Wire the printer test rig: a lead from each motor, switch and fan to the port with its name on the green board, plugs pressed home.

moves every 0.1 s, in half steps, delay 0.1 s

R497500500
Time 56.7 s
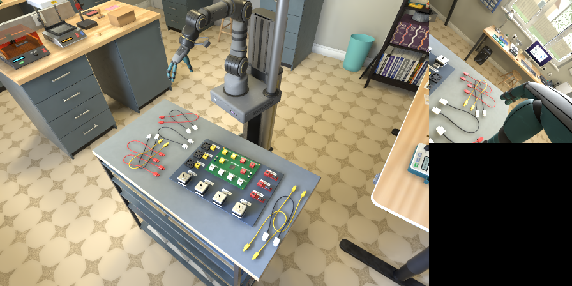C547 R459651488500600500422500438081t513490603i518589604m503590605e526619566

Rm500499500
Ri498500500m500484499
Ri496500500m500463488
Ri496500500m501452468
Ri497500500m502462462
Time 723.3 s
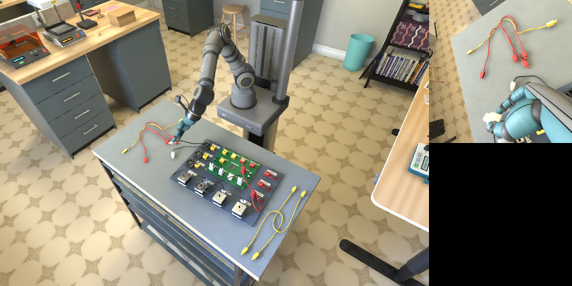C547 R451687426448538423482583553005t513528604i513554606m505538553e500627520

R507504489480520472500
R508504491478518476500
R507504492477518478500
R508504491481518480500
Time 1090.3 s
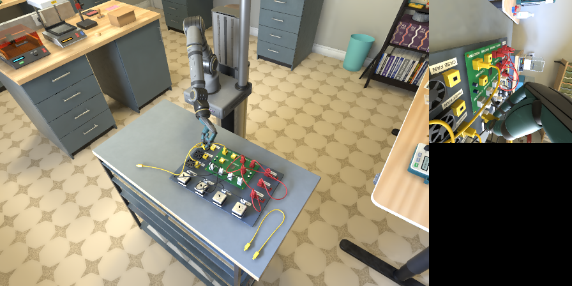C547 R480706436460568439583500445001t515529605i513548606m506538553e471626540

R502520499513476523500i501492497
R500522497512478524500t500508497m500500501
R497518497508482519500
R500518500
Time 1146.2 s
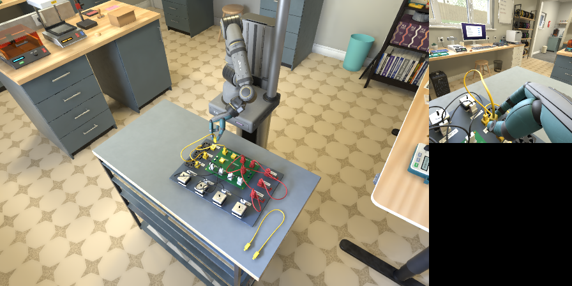C547 R493692432482575437404500527001t513529604i513549606m506537554e512621524

R524506501503514500500t501509497i502491497m500501499e536504478
R524504501502514499500t500506498i501493498e546504484
R526502500502512499500m500500501e548504487
R526500500502512499500e547504488
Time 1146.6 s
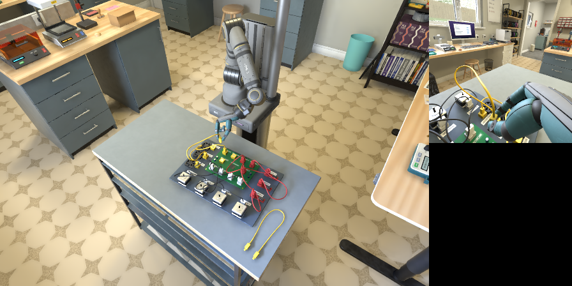C547 R498693433476576440407500537001t513529604i514549606m506538553e516622520

R531506501502516499500i501493498e553508483
R537510501503520497500e559512478
R541512500503522497500e562516476
R541518500504520499500e564520474
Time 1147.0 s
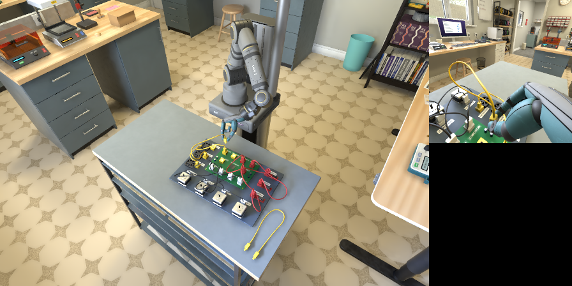C547 R505694433471577444412501547001t512529604i513549606m506537554e528623516

R536532500504518499500e570526475
R528544500503514500500e568530476
R516544500502508499500e554526485
R506534501e535518490
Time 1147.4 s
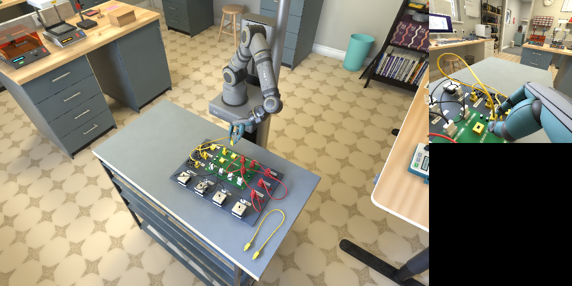C547 R511700433465579449417500556001t512529604i513549606m506537554e539628512

R498518501
hold
R497502500
hold
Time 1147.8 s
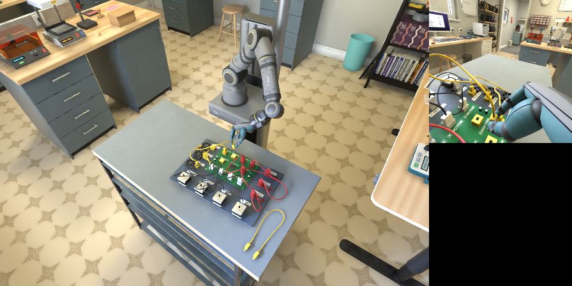C547 R511704433466579449417500556001t512529604i513549606m506537554e541629511

hold
hold
hold
R498502501498502501500
R498508501t501508498i501491497e516508500
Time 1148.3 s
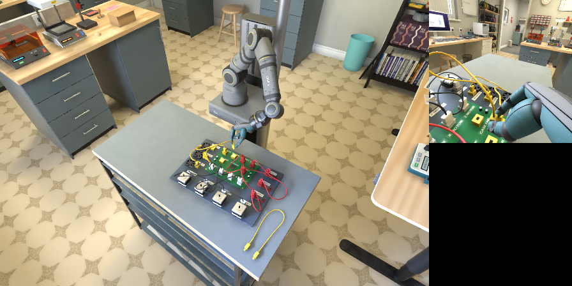C547 R511704433466579449417500556001t512529604i513549606m506537554e541629511

R498518501497502503500m500500499e528514500
R498526501497500503500e540520501
R500530500497500503500e544524501
R500530500495500504500e544526501
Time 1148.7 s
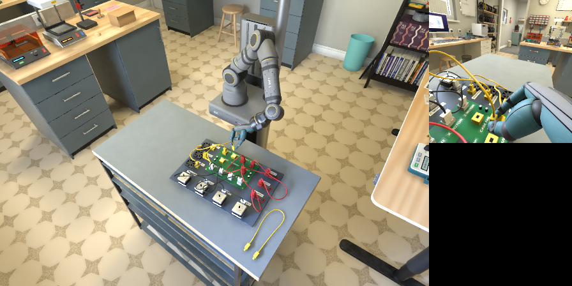C547 R511707433464578448418500557001t512529604i513549606m506537554e545631511

R497528500e540526499
R497526500496500501500e534522498
R497522500497500500500e524518498
R498516501
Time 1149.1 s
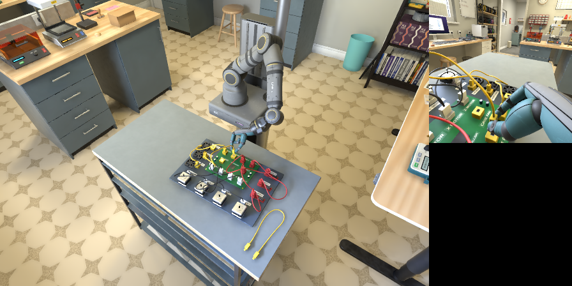C547 R511712433463576447418500557001t512529604i513549606m506537554e553636511

R498512501
R498510501
R497508500
R497506500500500500500e513510500
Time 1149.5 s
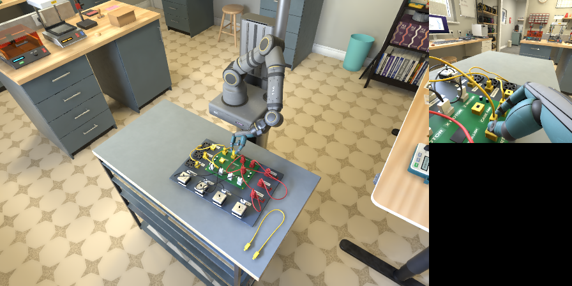C547 R512714433463575446418500557001t512529604i513549606m506537554e555638510

Rt502509497i502490497m500500499
Rt501511496i502489496
Rt501513495i502487495
Rt501514495i502485494
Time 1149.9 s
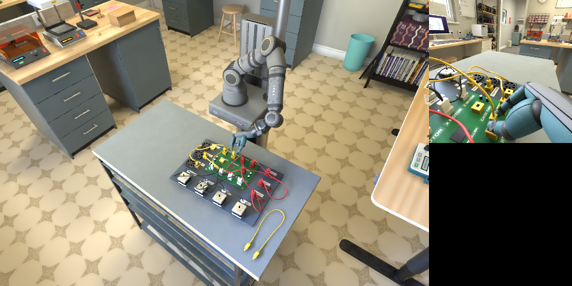C547 R511715433462575446418500557001t513530604i514549606m506537553e556639510

Rt501516494i503484493
R499500498502500499500i503483493
R499498498511502491500t501515495i503485494e495498494
R496498498520502484500t501514495i502486495
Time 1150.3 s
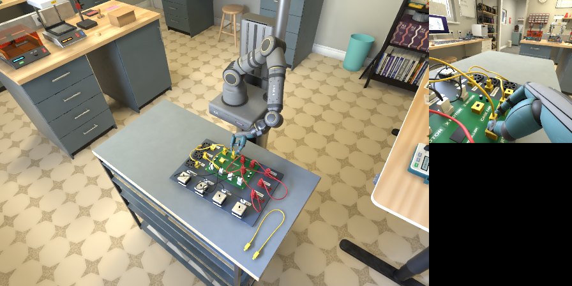C547 R511715433462575446418500557000t513530604i514548605m506537553e556639510

R495498497528502477500t501513495i502487495
R493498495531502478500t501508497i501491497
R493498495532502477500t501509497i501490496
R496498495532502477500t501510497i502489496
